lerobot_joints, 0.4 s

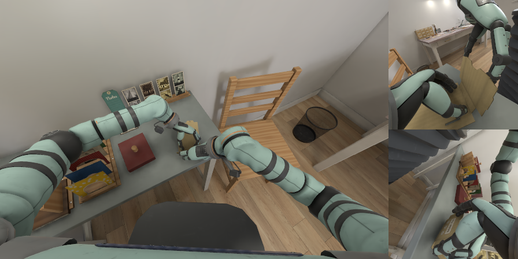R joints 27 26 -46 124 65 -86 -11, 338 6 64, 37 5 -93, -13 99 0, 76, tips 13 -5 104, 18 84 106, 4 84 105. L joints 50 35 -59 82 122 -75 -8, 394 36 18, -50 -10 -86, -22 97 2, 40, tips 13 -13 105, 18 -66 106, 4 -65 105. Torso joints 286. Base. Head 2 52. Camera 107 3 582, 55 2 -84, 4 -100 0
{"right_j1.pos": 27.5, "right_j2.pos": 26.1, "right_j3.pos": -46.1, "right_j4.pos": 123.9, "right_j5.pos": 65.0, "right_j6.pos": -86.2, "right_j7.pos": -11.5, "right_grip.pos": 94, "right_thumb_x.pos": 13.0, "right_thumb_y.pos": -4.6, "right_thumb_z.pos": 104.4, "right_index_x.pos": 17.7, "right_index_y.pos": 83.6, "right_index_z.pos": 105.6, "right_middle_x.pos": 3.7, "right_middle_y.pos": 84.1, "right_middle_z.pos": 105.2, "left_j1.pos": 50.3, "left_j2.pos": 34.5, "left_j3.pos": -58.7, "left_j4.pos": 81.6, "left_j5.pos": 121.8, "left_j6.pos": -74.7, "left_j7.pos": -8.2, "left_grip.pos": 49, "left_thumb_x.pos": 12.8, "left_thumb_y.pos": -13.1, "left_thumb_z.pos": 104.6, "left_index_x.pos": 17.7, "left_index_y.pos": -65.7, "left_index_z.pos": 105.6, "left_middle_x.pos": 3.7, "left_middle_y.pos": -65.0, "left_middle_z.pos": 104.7, "t1.pos": 286.5, "forward.pos": 0.0, "left.pos": 0.0, "turn_left.pos": 0.0, "pan.pos": 2.2, "tilt.pos": 52.0}

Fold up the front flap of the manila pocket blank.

{"right_j1.pos": 33.1, "right_j2.pos": 24.6, "right_j3.pos": -43.7, "right_j4.pos": 115.8, "right_j5.pos": 69.4, "right_j6.pos": -84.4, "right_j7.pos": -15.4, "right_grip.pos": 94, "right_thumb_x.pos": 12.9, "right_thumb_y.pos": -4.7, "right_thumb_z.pos": 104.3, "right_index_x.pos": 17.7, "right_index_y.pos": 83.0, "right_index_z.pos": 105.3, "right_middle_x.pos": 3.5, "right_middle_y.pos": 84.0, "right_middle_z.pos": 105.2, "left_j1.pos": 50.5, "left_j2.pos": 34.9, "left_j3.pos": -59.5, "left_j4.pos": 82.7, "left_j5.pos": 120.0, "left_j6.pos": -73.4, "left_j7.pos": -5.4, "left_grip.pos": 51, "left_thumb_x.pos": 12.9, "left_thumb_y.pos": -12.6, "left_thumb_z.pos": 104.7, "left_index_x.pos": 17.7, "left_index_y.pos": -65.9, "left_index_z.pos": 105.6, "left_middle_x.pos": 2.2, "left_middle_y.pos": -67.0, "left_middle_z.pos": 105.7, "t1.pos": 285.9, "forward.pos": 0.0, "left.pos": -0.3, "turn_left.pos": 0.0, "pan.pos": 2.2, "tilt.pos": 51.8}
